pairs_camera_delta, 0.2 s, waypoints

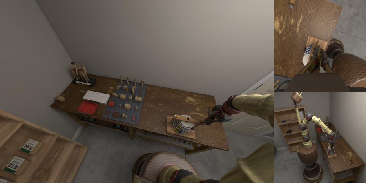R 509 225 711, 0 61 79, 12 79 -61, 0. Base. Head 16 52. Camera 1767, 0 -61 -79

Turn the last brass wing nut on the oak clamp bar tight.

position x=+1 y=+10 z=+12 grip=+1 | base forward=+0 left=+0 turn_left=+0.0
